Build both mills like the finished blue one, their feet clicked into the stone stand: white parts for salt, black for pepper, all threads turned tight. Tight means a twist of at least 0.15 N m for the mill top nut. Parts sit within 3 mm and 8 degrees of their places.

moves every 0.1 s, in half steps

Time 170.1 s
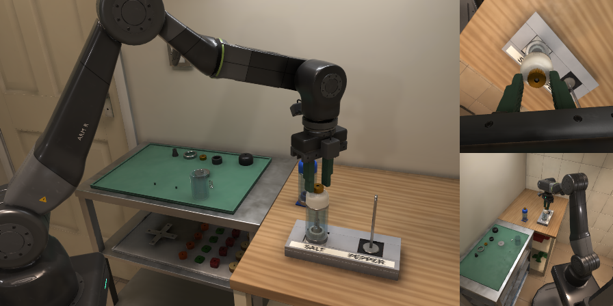C525 R539610431500600500589501546034e456512417

R498496499500390500500
R498496499502398501500
R498498499503438499500
R498500499501480498500
hold
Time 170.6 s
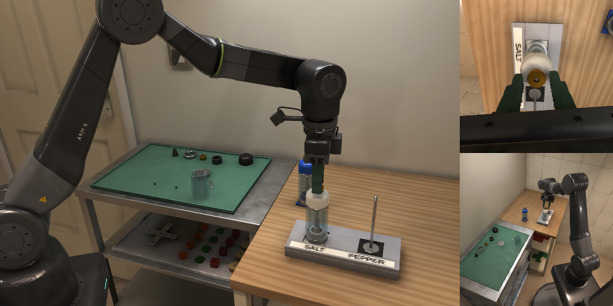C525 R539610431500600500529500596034e456512417

R498498499500500500500
hold
hold
R498502499
R498502499500500500466
R498502499
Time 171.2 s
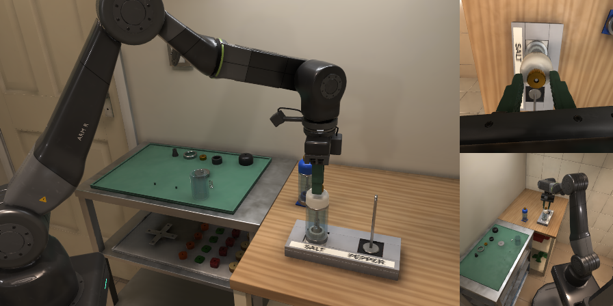C525 R539610431500600500529500596034e456512417

hold
hold
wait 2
R496500498
hold
R498504499500508500500
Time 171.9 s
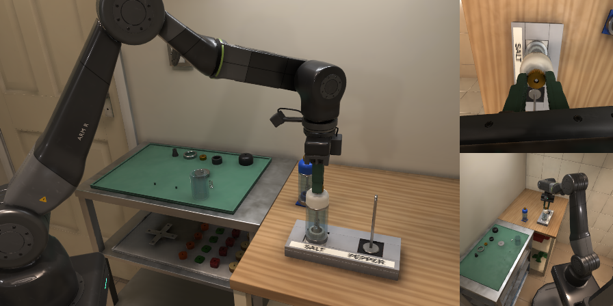C525 R539611431500600500529500596024e456512417

R498504499500546500500
R498506499500588500500
R498506499500606500500
R496506498500610500500
R496506498500610500500
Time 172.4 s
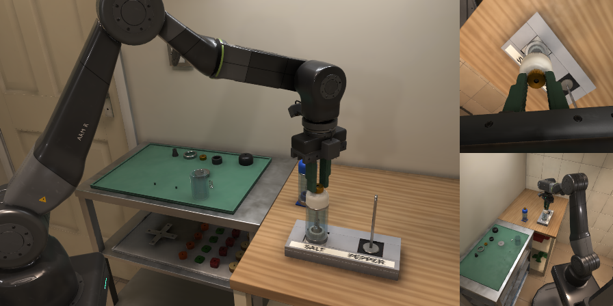C525 R539611431500600500591500541024e456512417

R496506498500610500500
R496506498500610500500
R496506498500610500500
R496506498500612500500
R496506498500612500500
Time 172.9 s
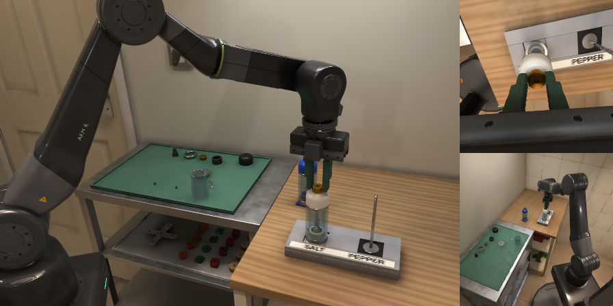C525 R539611431500600500581500441024e456512417

R496506498500610500500
R496506498500610500500
R496506498500610500500
R496506498500610500500
R496506498500610500500
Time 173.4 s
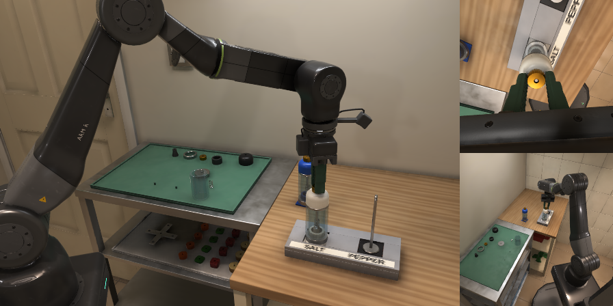C525 R539611431500600500491500400024e456512417

R496506498500610500500
R496506498500610500500
R496506498500612500500
R496506498500612500500
R496506498500610500500
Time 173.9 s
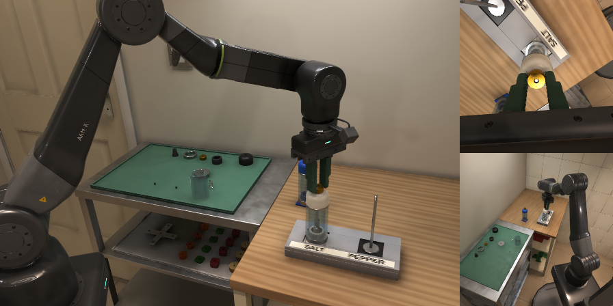C525 R539611431500600500409500458024e456512417

R496506498500610500500
R496506498500610500500
R496506498500610500500
R498506499500610500500
R498506499500610500500
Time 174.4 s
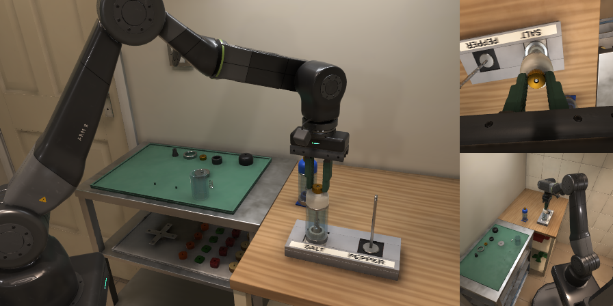C525 R539611431500600500418500557024e457512417

R498506499500604500510
R498506499500564500500
R496506498500522500500
hold
hold
